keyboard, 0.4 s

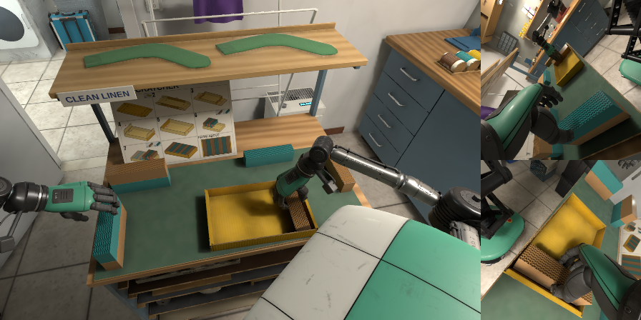R 169 717 473, 27 96 6, -94 28 -18, 37, tips 14 19 124, 21 71 125, 4 72 125, -12 72 122, -28 90 109. L -365 621 372, 11 96 26, -96 17 -21, 64, tips 15 -7 125, 21 -86 125, 4 -86 125, -13 -87 122, -27 -89 109. Base. Camera 1643, 0 74 67, 100 -1 0

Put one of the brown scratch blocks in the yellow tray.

R> a2 x14 thumb 0 -12 2 index 1 4 0 middle -1 2 1 ring 0 2 1
